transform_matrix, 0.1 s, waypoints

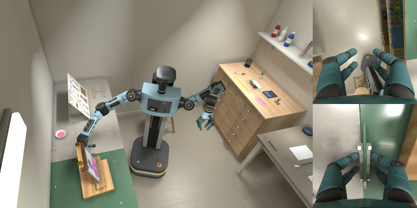R 470 -540 26, 2 -5 -100, 91 41 0, 28, tips 19 -22 131, 19 22 131, -19 22 131, -19 -22 131. L 340 336 455, 31 0 -95, 26 -96 9, 36, tips 19 26 131, 19 -26 131, -19 -26 131, -19 26 131. Base. Camera 1331 -36 1589, -71 1 -70, -11 99 12
right matrix: -0.405 0.914 0.025 0.470 0.913 0.405 -0.053 -0.540 -0.058 0.002 -0.998 0.026; gripper: 0.028; thumb: 0.019 -0.022 0.131; index: 0.019 0.022 0.131; middle: -0.019 0.022 0.131; ring: -0.019 -0.022 0.131
left matrix: 0.916 0.256 0.308 0.340 0.270 -0.963 -0.004 0.336 0.296 0.086 -0.951 0.455; gripper: 0.036; thumb: 0.019 0.026 0.131; index: 0.019 -0.026 0.131; middle: -0.019 -0.026 0.131; ring: -0.019 0.026 0.131
base: 0.000 0.000 0.000

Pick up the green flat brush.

right matrix: -0.398 0.917 0.025 0.470 0.915 0.399 -0.056 -0.540 -0.062 0.001 -0.998 0.027; gripper: 0.016; thumb: 0.019 -0.016 0.131; index: 0.019 0.017 0.131; middle: -0.019 0.017 0.131; ring: -0.019 -0.017 0.131
left matrix: 0.916 0.252 0.313 0.340 0.268 -0.963 -0.011 0.336 0.299 0.094 -0.950 0.456; index: 0.019 -0.027 0.131; middle: -0.019 -0.026 0.132; ring: -0.019 0.026 0.130
